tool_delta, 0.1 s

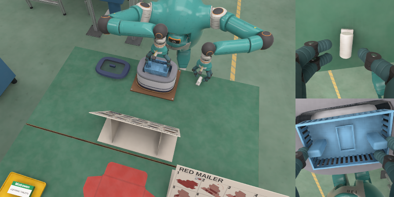R 65 927 803, 1 100 1, -93 0 37, 104, tips 0 -62 146, 12 66 146, -12 53 149. L 335 1034 784, 5 100 -2, -86 5 51, 38, tips 0 28 145, 12 -27 146, -12 -27 146. Base. Camera 1100, 0 86 52, 100 0 0

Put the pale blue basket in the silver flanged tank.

R500500521500500500485t500510501i500484502m500500500 L500500500500500500499t500500500i500500500m500500500 B500500500
